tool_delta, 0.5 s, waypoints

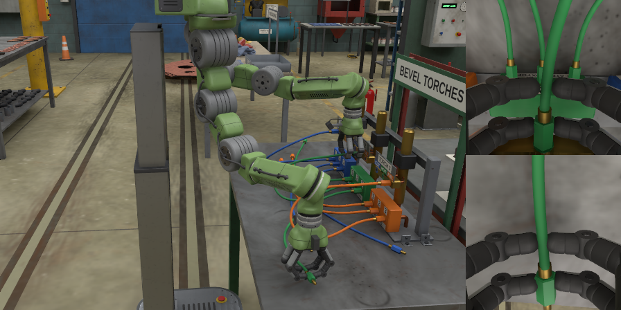R 193 710 1002, 1 100 -5, 97 0 23, 3, tips 19 -10 129, 18 9 129, -18 15 130, -18 -12 127. L 413 586 1526, 4 100 1, -11 -1 99, 8, tips 19 13 129, 18 -11 129, -18 -14 128, -18 15 130. Base. Camera 738, 0 36 93, 100 -1 0

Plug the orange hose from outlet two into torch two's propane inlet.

R574570418501500450497t500514490i500477484m500478486r500520488 L516508475500500497515t500506501i500491502m500494503r500504501 B500500500
